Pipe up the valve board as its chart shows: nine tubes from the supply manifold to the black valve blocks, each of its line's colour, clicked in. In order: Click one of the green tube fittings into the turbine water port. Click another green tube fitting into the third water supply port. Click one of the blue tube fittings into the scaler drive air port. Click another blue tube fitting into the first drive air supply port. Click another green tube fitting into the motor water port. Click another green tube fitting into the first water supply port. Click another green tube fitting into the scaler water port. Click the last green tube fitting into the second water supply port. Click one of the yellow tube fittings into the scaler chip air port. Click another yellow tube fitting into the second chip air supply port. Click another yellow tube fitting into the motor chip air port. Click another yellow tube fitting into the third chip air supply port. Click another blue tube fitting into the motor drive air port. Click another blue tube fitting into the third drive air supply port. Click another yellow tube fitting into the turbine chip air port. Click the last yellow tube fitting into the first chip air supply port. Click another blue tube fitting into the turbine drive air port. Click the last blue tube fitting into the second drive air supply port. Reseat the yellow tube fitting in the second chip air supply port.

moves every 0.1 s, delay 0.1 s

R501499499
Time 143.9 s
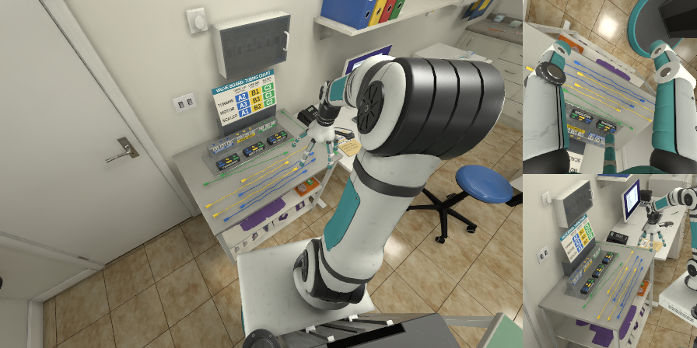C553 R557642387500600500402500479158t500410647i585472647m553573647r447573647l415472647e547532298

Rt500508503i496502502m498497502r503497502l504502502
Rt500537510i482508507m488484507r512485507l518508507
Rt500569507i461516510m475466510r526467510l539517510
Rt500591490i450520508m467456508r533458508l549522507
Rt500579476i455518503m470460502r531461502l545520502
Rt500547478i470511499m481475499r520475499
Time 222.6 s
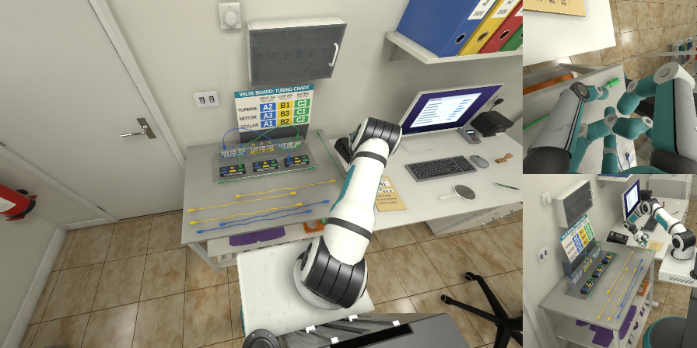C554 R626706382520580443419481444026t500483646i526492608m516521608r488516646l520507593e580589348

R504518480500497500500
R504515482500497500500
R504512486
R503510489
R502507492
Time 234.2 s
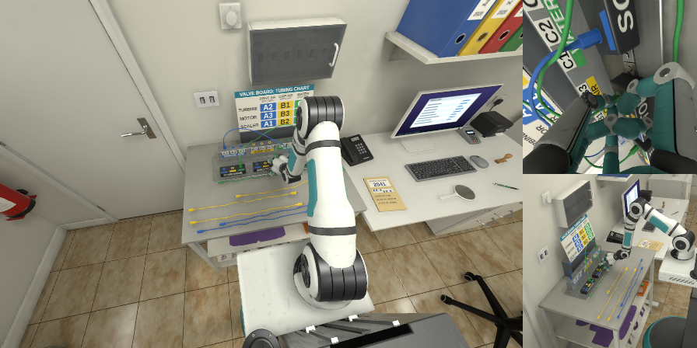C553 R521706428480555581410522462014t500498643i526492608m516521608r494515647l520507593e536574350

R502506499500492498500
R504505500500487498500
R504505500500486498500
R503505501500486499500
R503505500500488499500
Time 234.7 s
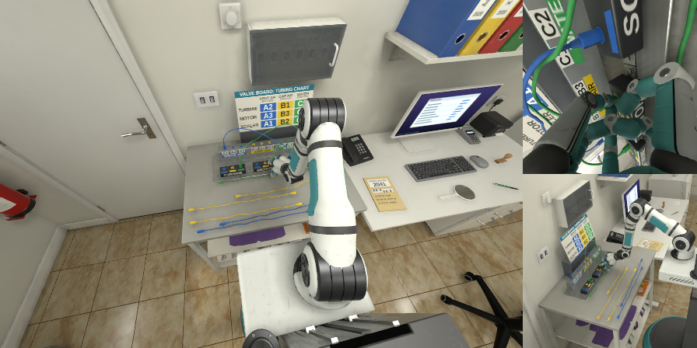C553 R522707429468554578418526448014t500497644i526492608m516521608r492513646l520507593e543576352

R501505499499498499500
R499505498499508499500
R497505497499512499500
R497505497499513499500
R498505497499509499500
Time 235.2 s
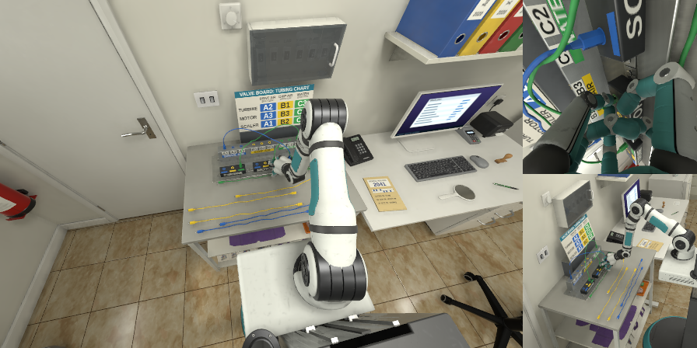C553 R521707429473554580416527453015t500496644i526492608m516521608r490512646l520507593e539576351

hold
hold
R501504499
R500504499499502500500
R499504498499508500500
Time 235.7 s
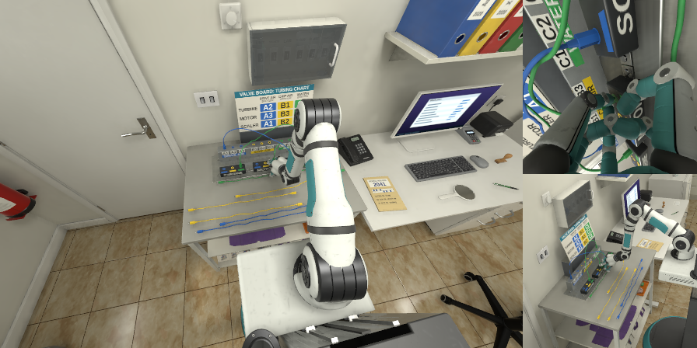C553 R521708428477554581414527458015t500496645i526492608m516521608r490511646l520507593e538576351

hold
R501504499499498499500
R503503500499490499500
R504503501499487500500
R503503501499486500500
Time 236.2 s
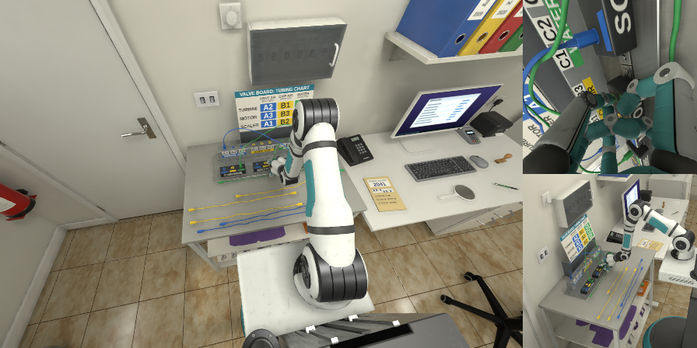C553 R521708428476554580415528455015t500496645i526492608m516521608r489511646l520507593e540576351

R503503501499486500500
R502503500499491500500
R500503499499502500500
R498503498500510500500
R498503498500513500500
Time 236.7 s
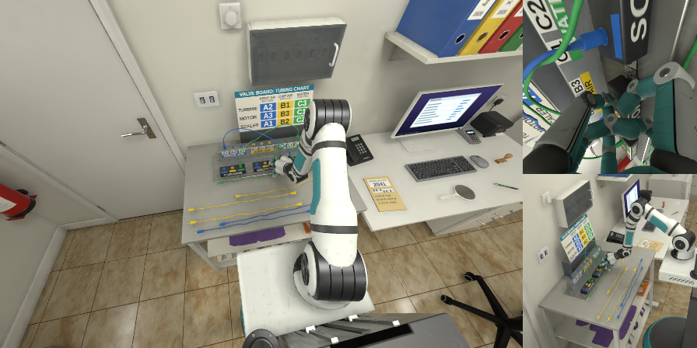C553 R521708428465555576421527445015t500496645i526492608m516521608r489511646l520507593e543576352

R498503498499511499500
R499503498499506499500
hold
R501504499499501500500
hold
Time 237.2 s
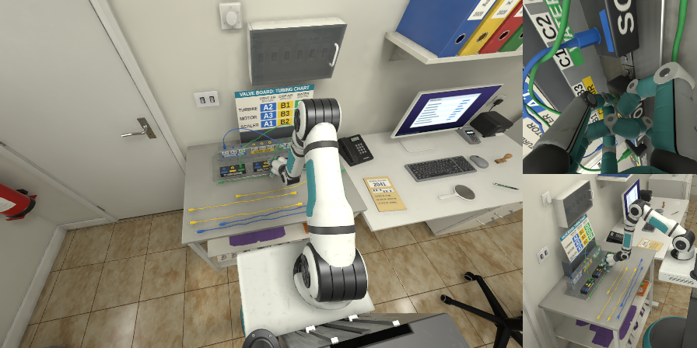C553 R521708428477554581414528457015t500496645i526492608m516521608r489511646l520507593e538576351

hold
R501501499499500501500
R502499499498500503500
hold
hold
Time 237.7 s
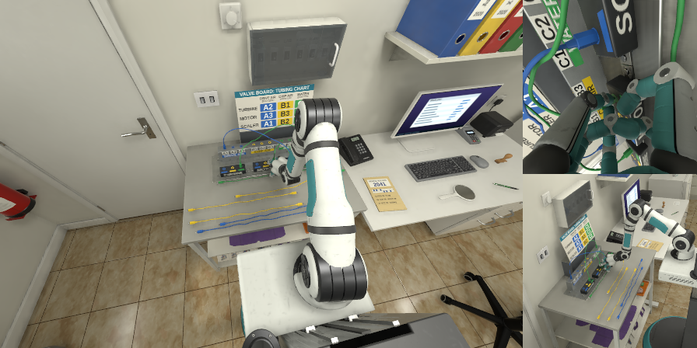C553 R521708428476555580413525457015t500496645i526492608m516521608r490512646l520507593e539575351

hold
Rt500490503r499501499
Rt500486501r495507500
Rt500485502
Rt500484502r496508500
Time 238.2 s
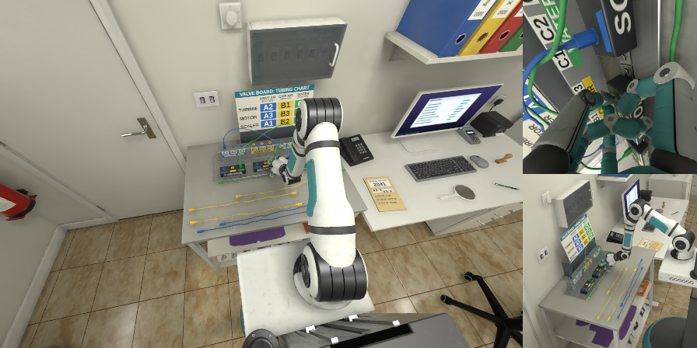C553 R521708428476555580413524457020t500490645i526492608m516521608r489513645l520507593e539575351

Rt500493502r499502500
Rt500499501r501499501
Rt500505499r502497501
hold
Rt500503499r502497500
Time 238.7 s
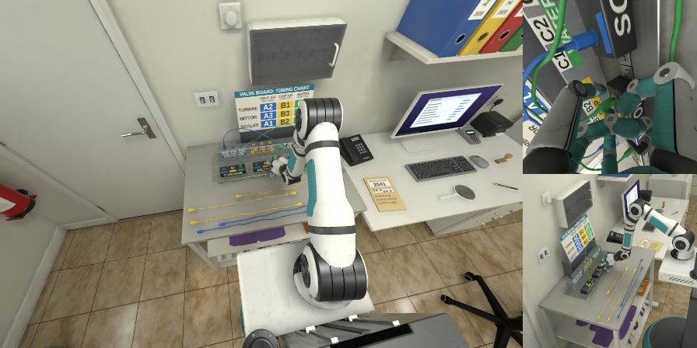C553 R522708428476555580413525457030t500480647i526492608m516521608r487518647l520507593e539575351

Rr503497499
Rr504496499
Rr504496499
Rr503497499
Rr501498499
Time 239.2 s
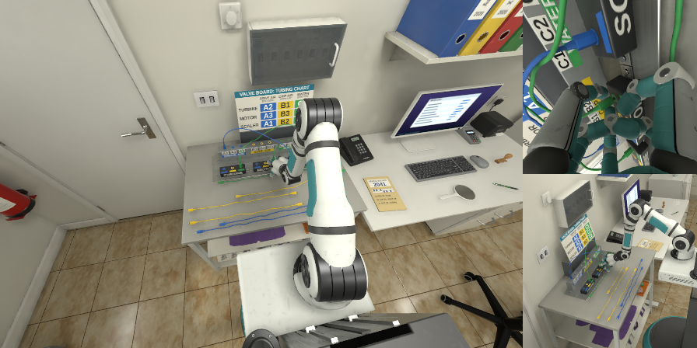C553 R522708428476555580413525457026t500482646i526492608m516521608r490515647l520507593e539575351

R501498500499500502500r499500499
R501496500497501505500r497502499
R501494501495501508500r496504499
R501493501495501509500r495505500
R501495500496501507500r498502501
